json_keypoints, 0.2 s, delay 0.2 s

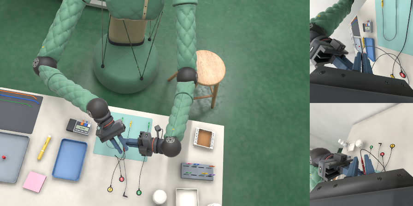R 992 -109 189, 71 51 -49, 30 -85 -44, 19. L 952 -96 158, -24 -90 -36, 45 23 -87, 5. Camera 1340 -192 1465, -40 17 -90, 8 99 15
{"right": {"points": [907.5, -169.4, 248.0, 986.5, -92.2, 197.2, 998.2, -125.2, 180.2]}, "left": {"points": [980.9, 12.1, 201.4, 957.9, -93.4, 147.6, 946.8, -99.0, 169.2]}}

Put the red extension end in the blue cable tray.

{"right": {"points": [900.6, -223.4, 282.2, 979.6, -146.2, 231.5, 991.3, -179.2, 214.4]}, "left": {"points": [980.6, 9.1, 202.2, 957.6, -96.9, 150.0, 948.1, -101.4, 167.1]}}
